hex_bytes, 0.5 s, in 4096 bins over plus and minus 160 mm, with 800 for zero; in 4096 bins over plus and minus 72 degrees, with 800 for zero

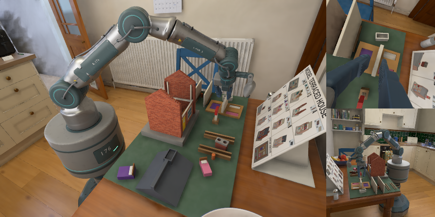R 285 480 753, 21 90 37, 87 0 -49, 28. Base. Camera 1341, -5 57 82, 100 9 0

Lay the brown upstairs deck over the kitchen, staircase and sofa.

7AE801893800800800B06800800800
